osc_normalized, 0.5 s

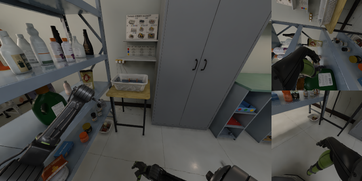R 349 -174 442, 0 46 -89, 96 -24 -13, 96, tips 15 -10 124, 21 99 126, 4 103 125, -13 104 121, -28 103 103. L 679 18 962, 50 50 -71, -82 54 -20, 17, tips 14 -31 124, 23 -63 125, 6 -63 125, -10 -40 66, -21 -39 60. Base. Head -29 29. Camera 102 -45 1287, 77 -42 -48, -48 -88 0

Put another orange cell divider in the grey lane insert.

[0.000, 0.000, 0.000, 0.000, 0.000, 0.000, -1.00, 0.000, 0.000, 0.000, 0.000, 0.000, 0.000, 0.000, 0.000, 0.000, 0.000, 0.000, 0.000, 0.000, 0.000, 0.000, -0.358, 0.355, -0.029, -0.048, -0.120, 0.386, 0.83, 0.002, -0.031, -0.004, 0.000, 0.025, -0.003, 0.000, 0.016, 0.000, 0.000, 0.000, 0.000, 0.000, 0.000, 0.000, 0.000, 0.000, 0.000, 0.000, 0.000]
